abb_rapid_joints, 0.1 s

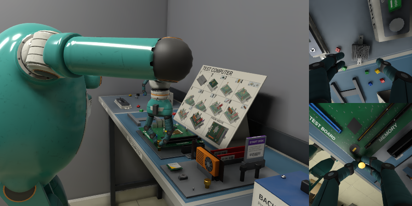R joints 82 67 -77 127 -96 80 -59, 360 -187 894, 0 -1 -100, 73 -69 0, 7, tips 0 -13 145, 12 10 146, -12 13 147. L joints 83 68 -72 70 -86 86 0, 555 397 938, -1 1 -100, 94 -33 -1, 75, tips 0 47 145, 12 -46 146, -12 -46 147. Torso joints 474. Base. Camera 45 -966 1223, 35 91 -23, 94 -35 2
T_ROB_R: MoveAbsJ [82.0,67.4,-76.8,126.7,-96.1,80.0,-59.1], vmax, fine, tool0;
T_ROB_R: g_MoveTo 6.8;
T_ROB_R: Set_thumb [0.0,-12.5,144.8];
T_ROB_R: Set_index [11.5,9.8,146.3];
T_ROB_R: Set_middle [-11.5,13.0,147.1];
T_ROB_L: MoveAbsJ [83.3,68.2,-71.8,69.7,-86.0,85.9,-0.1], vmax, fine, tool0;
T_ROB_L: g_MoveTo 75.4;
T_ROB_L: Set_thumb [0.0,46.7,145.5];
T_ROB_L: Set_index [11.5,-46.0,146.5];
T_ROB_L: Set_middle [-11.5,-45.6,147.0];
Set_torso [474.3];
Set_base [0.0,0.0,0.0];

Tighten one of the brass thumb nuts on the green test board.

T_ROB_R: MoveAbsJ [81.7,67.3,-76.7,126.6,-96.0,80.1,-32.2], vmax, fine, tool0;
T_ROB_R: g_MoveTo 0.0;
T_ROB_R: Set_thumb [0.0,-1.6,139.8];
T_ROB_R: Set_index [11.5,0.7,142.3];
T_ROB_R: Set_middle [-11.5,0.2,142.1];
T_ROB_L: MoveAbsJ [83.1,68.2,-71.9,69.6,-86.0,85.8,-0.1], vmax, fine, tool0;
T_ROB_L: g_MoveTo 75.8;
T_ROB_L: Set_thumb [0.0,46.5,145.4];
T_ROB_L: Set_index [11.5,-45.4,146.9];
T_ROB_L: Set_middle [-11.5,-45.5,146.9];
Set_base [-0.1,-0.1,0.0];
